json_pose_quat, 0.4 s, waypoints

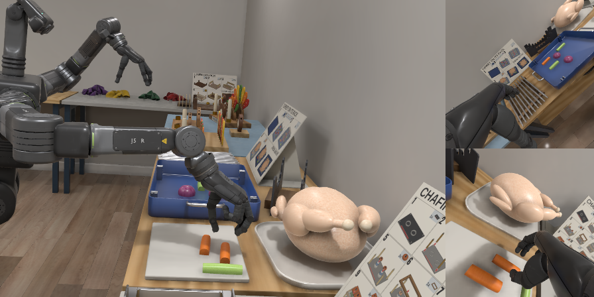R 501 -597 941, -1 0 -100, 94 -35 -1, 35, tips 15 22 124, 24 72 125, 6 72 125, -10 40 66, -22 39 60. L 420 290 1184, 0 0 -100, -91 42 0, 96, tips 15 12 123, 21 -106 124, 4 -106 125, -13 -107 122, -28 -104 102. Base. Camera 113 -1554 1349, 35 91 -21, 94 -34 8
{"right": {"position": [0.501, -0.597, 0.941], "rotation": [0.002, -0.822, -0.569, 0.003], "gripper": 0.035, "thumb": [0.015, 0.022, 0.124], "index": [0.024, 0.072, 0.125], "middle": [0.006, 0.072, 0.125], "ring": [-0.010, 0.040, 0.066], "little": [-0.022, 0.039, 0.060]}, "left": {"position": [0.420, 0.290, 1.184], "rotation": [0.001, -0.539, 0.842, 0.000], "gripper": 0.096, "thumb": [0.015, 0.012, 0.123], "index": [0.021, -0.106, 0.124], "middle": [0.004, -0.106, 0.125], "ring": [-0.013, -0.107, 0.122], "little": [-0.028, -0.104, 0.102]}, "base": [0.000, 0.000, 0.000]}

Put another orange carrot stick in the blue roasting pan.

{"right": {"position": [0.502, -0.598, 0.886], "rotation": [0.002, -0.822, -0.569, -0.002], "index": [0.024, 0.071, 0.125], "middle": [0.006, 0.071, 0.125], "little": [-0.021, 0.039, 0.060]}, "left": {"rotation": [0.001, -0.540, 0.842, 0.000]}}
